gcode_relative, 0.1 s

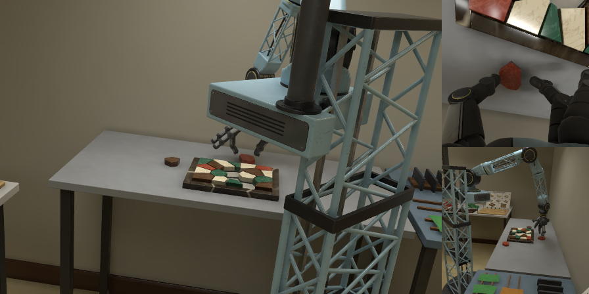R 586 -366 56, 4 3 -100, 55 83 5, 60, tips 0 -43 176, 30 125 157, 0 41 178, -30 124 157. Base. Camera -647 968 681, 68 -66 -33, -67 -74 11

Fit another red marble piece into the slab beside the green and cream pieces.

G91 G1 X0.8 Y-3.2 Z-1.0 A-0.1 B0.1 C0.6 S60.5
